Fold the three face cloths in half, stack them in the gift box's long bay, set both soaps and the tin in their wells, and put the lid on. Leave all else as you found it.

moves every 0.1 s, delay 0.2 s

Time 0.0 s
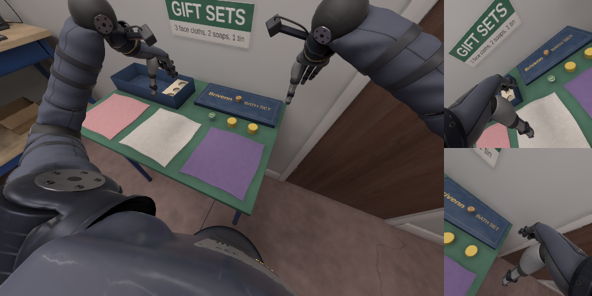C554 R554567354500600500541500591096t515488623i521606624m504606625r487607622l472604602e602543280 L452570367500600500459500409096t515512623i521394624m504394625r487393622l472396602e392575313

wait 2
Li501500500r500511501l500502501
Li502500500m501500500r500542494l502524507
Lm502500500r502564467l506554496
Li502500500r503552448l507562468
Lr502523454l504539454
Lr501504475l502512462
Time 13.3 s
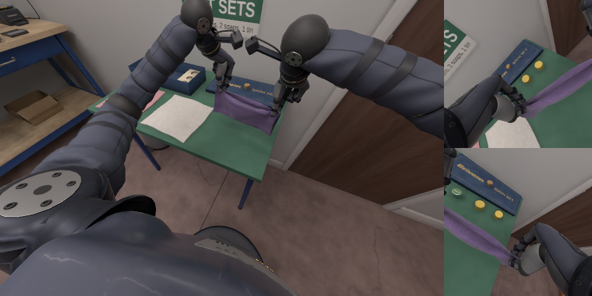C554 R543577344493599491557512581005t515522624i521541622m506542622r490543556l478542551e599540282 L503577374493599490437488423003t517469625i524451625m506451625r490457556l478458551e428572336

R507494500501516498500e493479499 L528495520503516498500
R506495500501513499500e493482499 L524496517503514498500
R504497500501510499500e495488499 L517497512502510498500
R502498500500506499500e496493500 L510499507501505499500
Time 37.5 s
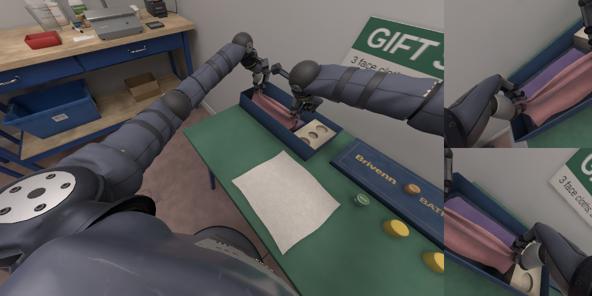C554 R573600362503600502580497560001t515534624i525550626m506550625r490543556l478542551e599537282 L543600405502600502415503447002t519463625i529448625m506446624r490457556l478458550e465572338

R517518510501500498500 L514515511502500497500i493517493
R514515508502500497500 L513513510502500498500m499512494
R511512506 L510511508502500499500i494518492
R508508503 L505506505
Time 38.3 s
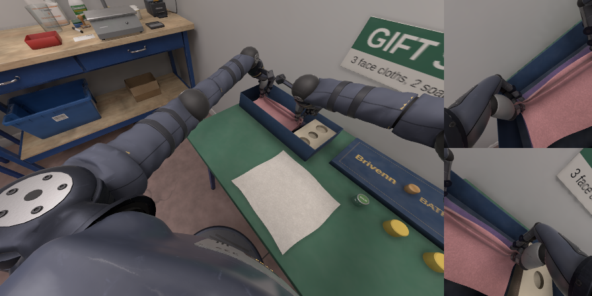C554 R582609369506600505580492559001t515534624i525550626m506550626r490543556l478542551e598544283 L552610411507600505416508447002t516463624i522445626m504447623r490457556l478458550e479568335

R502501499t502518494i498497498m500498497r500499502l500499501 L499499502t501483493i501506497m502500499r500501502l500501501
R502499499t500488501i502523503m501523502r500498507l501498505 L499497502t499513501i503481501m502477503r500501504l501501503
R502491499500500499500t500467500i502536501m501535500r500498506l500499506 L499489502501500499500t499534500i501468500m502465502r500502508l501503506
R501482499501500498500t500462499i499540498m500539499l501498507 L499481500501500498500t498540500i500464499m502468501r500501505l501502507
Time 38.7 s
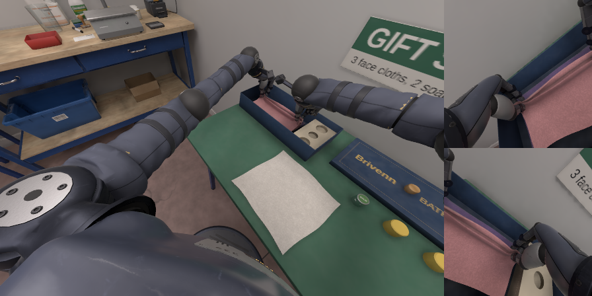C554 R582609369507600505580492560002t515535624i525553626m506553626r490542557l478541551e598544283 L552609411507600505416508447004t517463624i523444626m504445624r490458557l478459551e480568335

R498473498502500497500t500473499i498521498m500524498r500500502 L498472497501500498500t499529499i499477498m501478499
R496470493t500490499i498510498r500500502 L496468493501500498500t500511499m500491499r500500502e481498506
R493473481500499499500t500499500r500500502l500500501 L493473481501499499500r500500502l500500502
R490481469r500500502 L489482467r500500502
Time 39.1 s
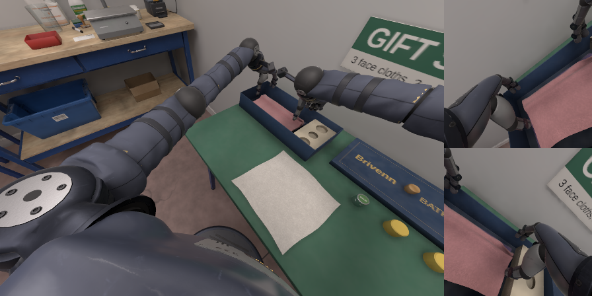C554 R583602368509599506580489559075t515501624i525591626m506591625r490541562l479539558e599540282 L552602411509599506416511447074t515498625i524409626m506410626r490459563l479461558e477567336

R488490460499498501500r500500502 L486491456498498501500r500500502
R487496454498498503500 L485495450497498502500
R487499451497498504500 L484499448497498503500
R487500450497498503500 L484500448497498504500
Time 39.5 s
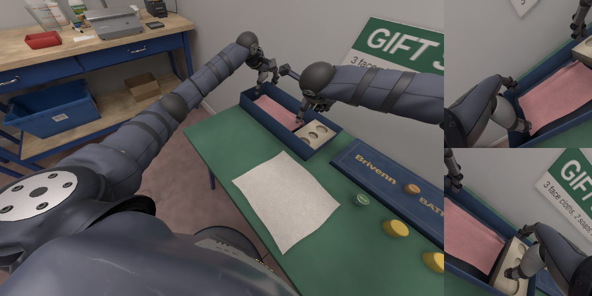C554 R578593354509599507578489561078t515500624i524593626m507593625r490540565l479539559e605533276 L547593396509599507417511445078t515500624i524407625m506407625r490459565l479461560e462574338

R486500450497498503500 L484500448496498504500
R486500451497498503500 L484499448497498503500
R487500451496498503500 L484500448497498503500e482506497
R487500451496497503500 L485500448496498504500
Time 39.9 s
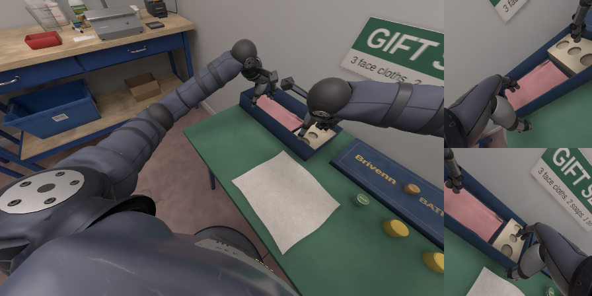C554 R572593333504600504577494564078t515500624i524593626m507593625r490540566l479539559e613530268 L540593373504600504419505442078t515500624i524407625m506407625r490459566l479461560e450581337

R486500451497497503500 L485499448496498504500
R487500452497498503500 L485499450497498503500
R489501461497499503500 L488500460498498503500
R492501473497499502500 L491500472498499502500
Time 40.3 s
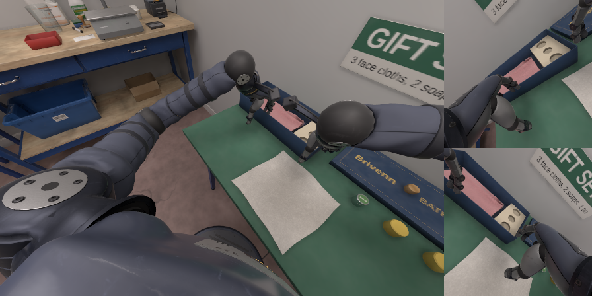C554 R566592312500600500574500567078t515500624i524593626m507593625r490540566l479539559e618529261 L533593351499600500421500439078t515500624i524407625m506407625r490459566l479461560e444584335

R496500486 L496500485
R499500495 L498500495499500501500
L500500499499500501500
hold
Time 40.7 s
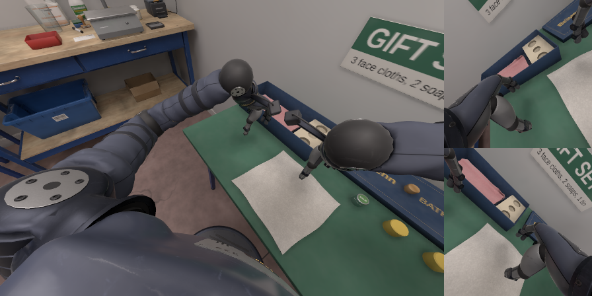C554 R563592301498600498573503568078t515500624i524593626m507593625r490540566l479539559e620529258 L529593340498600499422497438078t515500624i524407625m506407625r490459566l479461560e442585334

B499500499
B492500490
B478501474
L500498497 B464501457
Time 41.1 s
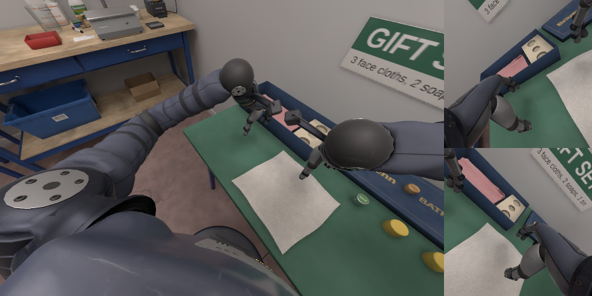C554 R563592301498600497574503568078t515500624i524593626m507593625r490540566l479539559e620529258 L529593340497600498422496438078t515500624i524407625m506407625r490459566l479461560e443585334

L501497494 B458502450
L500497495 B460502452
B469501464
R500502504 B485500484
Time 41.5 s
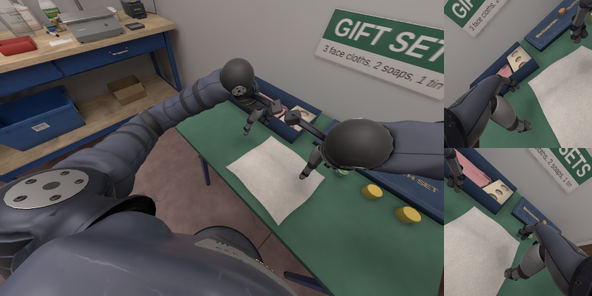C554 R563592302498600497574503568078t515500624i524593626m507593625r490540566l479539559e620529264 L530593341497600498422496438078t515500624i524407625m506407625r490459566l479461560e442585336

R499502505 L498502505
hold
hold
L500499498
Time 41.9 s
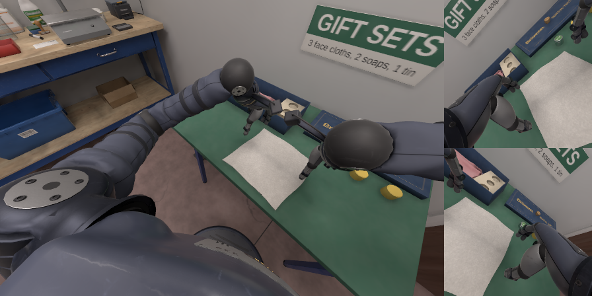C554 R563593301498600497574503568078t515500624i524593626m507593625r490540566l479539559e620529257 L529593340497600498422496438078t515500624i524407625m506407625r490459566l479461560e443585334

L500499498
hold
hold
R500508500 L500508500
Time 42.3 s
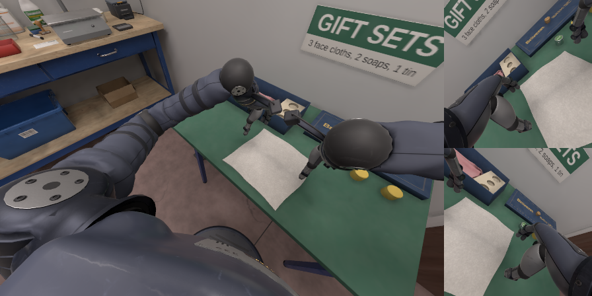C554 R563592302498600497574503568078t515500624i524593626m507593625r490540566l479539559e620529258 L529593341497600498422496438078t515500624i524407625m506407625r490459566l479461560e443585335

R499517500501500499500 L499517500501500499500
R499528501 L498527501
R499535502501500498500 L498535502501500498500
R499539501502500498500 L498539502502500498500
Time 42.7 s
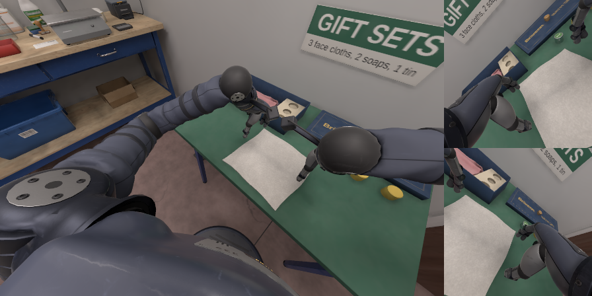C554 R563598302499600498574502568078t515500624i524593626m507593625r490540566l479539559e619531260 L529598341498600499422497438078t515500624i524407625m506407625r490459566l479461560e441587334

R499538501 L498539501502500498500
R499532500501500499500 L499532500
R500525500501500499500 L499525500
R500517500 L499518501
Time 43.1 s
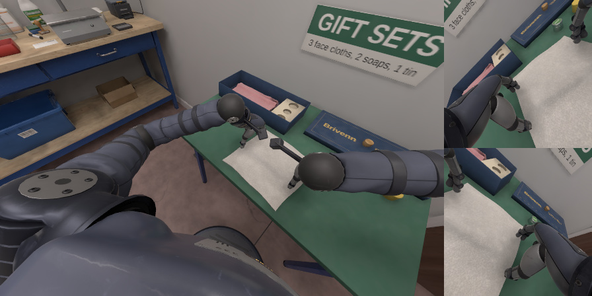C554 R563614302501600499574500568078t515500624i524593626m507593625r490540566l479539559e618541265 L529614341500600500422500438078t515500624i524407625m506407625r490459566l479461560e435595328

R500511500 L500512500
R500506500
L500504499500500500500t500499500
L500504500m501500500
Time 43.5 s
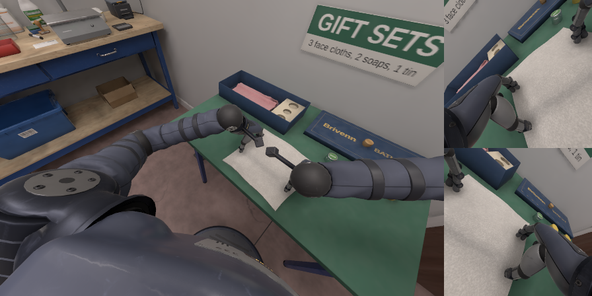C554 R563620303502600501573498568078t515500624i524593626m507593625r490540566l479539559e617546267 L529620342501600501422501438079t515501624i523407625m506407625r490459566l479461560e433598325

hold
Rt500504500i500497500m500495501 Lt500495500i500504500m501504500
R500502499t500505500i500496500m500495500 Lt500494500i500505500m500505500
R499502499i500496500m500495500 L499503499
R499502499t500506500i500495500m500495500 Lt500493500i500506500m500505500
R499502499t500506500i500495500m500495500 L498503498t500498500m500505500
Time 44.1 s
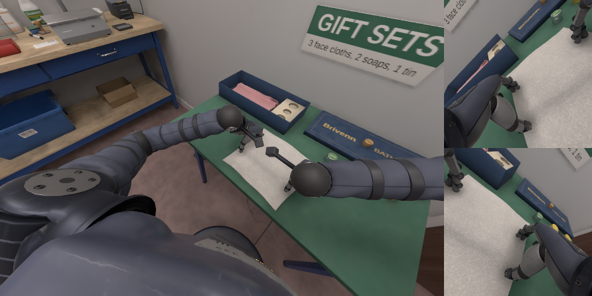C554 R563620303502600501574498568076t515501624i524592625m507592625r490540566l479539559e617546267 L529620342501600501422502438077t515500624i523409625m506407625r490459566l479461560e432598325

R499502498t500506500i500495500m500495500 Li500506500
R499502498t500506500i500495500m500495500 L498503499i500506500m500500501
R499502499t500507500i500495500m500495500 L498503499i500506500
R498502499i500495500m500495500 L498503498i500506500
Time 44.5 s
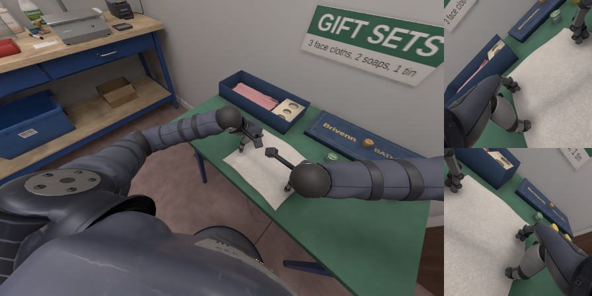C554 R562620302502600501573498568070t515503624i524588625m507589625r490540566l479539559e617546267 L528620341501600501422502438072t515498624i524413625m506409625r490459566l479461560e432599325

R498502498t500507500i500494500 L498503498i500506500
Rm500495500 L498503498i500505500
R499502498t500507500i500495500m499495500 L498504498i500505500m500500499
Ri499495500 L497504498i500505500
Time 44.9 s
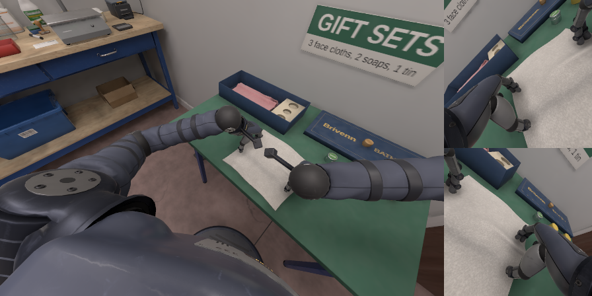C554 R562620302502600501574498568064t515506624i524585625m507586625r490540566l479539559e616546268 L528620341501600502422502438069t515497624i524418625m506408626r490459566l479461560e431599324

R498502498i499495500m499495500 L497503498i500505500
Rt500506500i500495500m500495500 L497503498i500505500
R498502498t500506501i500495500m500495500 L497503498i500505500m500500501
Ri500495500m500495500 L497503498i500505500
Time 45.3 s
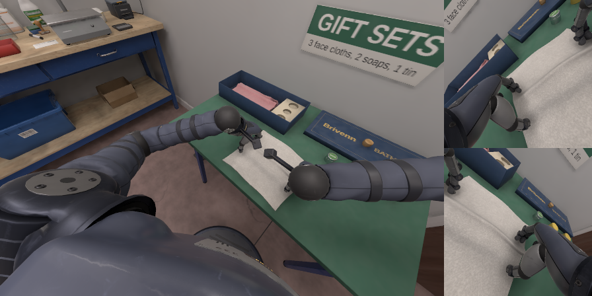C554 R561620301502600501574498568059t515509624i524582625m506584625r490540566l479539559e616547268 L527620340501600501422502438067t515495624i524420625m506407625r490459566l479461560e431599324

R498502498t500506500i500495500m500495500 L497504498t500500501i500501500m500501501
Ri500495500m500495500 L497504498t501486500i499506499m500507500r500500499l500499499
R499503498i500495500m500495500 L497504498t502475498i499512498m500514499r500500497l501500497
R499503498t500505500i500494500m500495500 L497504498t502466494i498517497m500518498
